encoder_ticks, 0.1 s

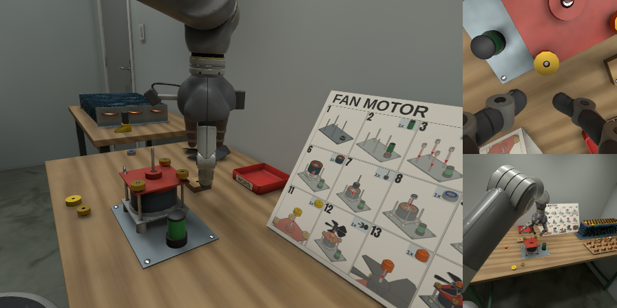R joints 67 46 34 71 -46 83 -110, 515 -487 912, 3 3 -100, 61 79 4, 28, tips 0 -27 176, 30 124 157, 0 25 178, -30 125 157. Torso joints 657. Camera 223 -852 1111, 66 67 -33, 73 -69 5
2815,2574,2433,2851,1520,2990,792,28,0,-27,176,30,124,157,0,25,178,-30,125,157,657

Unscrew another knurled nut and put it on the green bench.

2816,2572,2432,2855,1522,2989,798,30,0,-28,176,30,125,157,0,25,178,-30,125,156,657
